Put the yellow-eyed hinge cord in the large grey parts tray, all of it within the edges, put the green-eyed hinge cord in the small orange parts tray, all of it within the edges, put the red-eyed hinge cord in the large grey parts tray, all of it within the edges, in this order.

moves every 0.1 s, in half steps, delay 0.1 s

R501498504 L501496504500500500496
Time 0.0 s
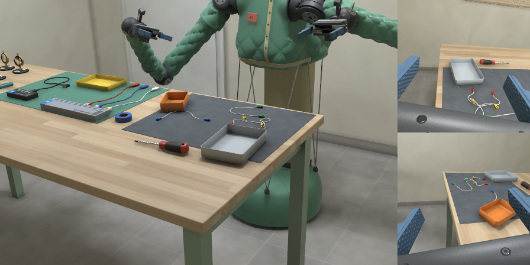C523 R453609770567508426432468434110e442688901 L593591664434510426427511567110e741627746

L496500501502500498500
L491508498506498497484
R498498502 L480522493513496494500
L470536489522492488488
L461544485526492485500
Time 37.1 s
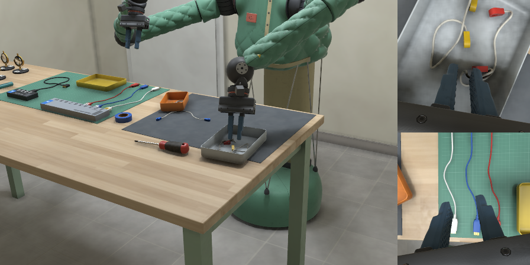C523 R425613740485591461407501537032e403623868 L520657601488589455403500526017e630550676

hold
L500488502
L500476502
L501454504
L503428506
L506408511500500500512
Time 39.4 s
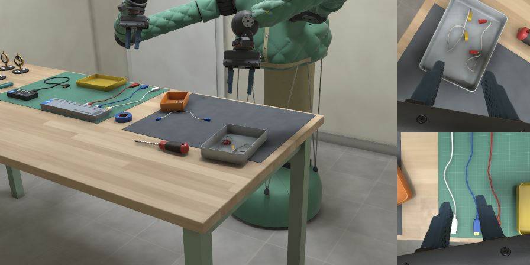C523 R425613740485591461407501537032e403623867 L525622611488589455403499526050e644535683

hold
hold
hold
hold
hold
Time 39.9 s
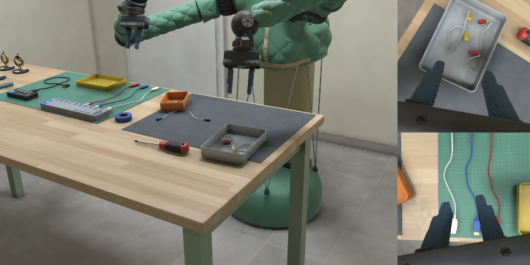C523 R425613740485591461407501537032e403623867 L525622611488589455403499526050e644535683

hold
hold
hold
hold
hold
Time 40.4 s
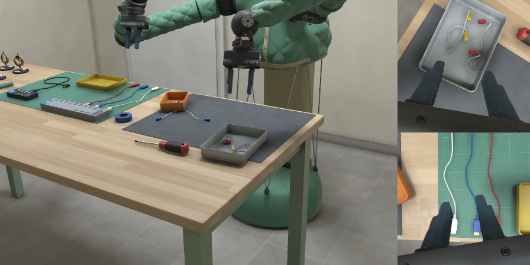C523 R425613740485591461407501537032e403623867 L525622611488589455403499526050e644535683

done
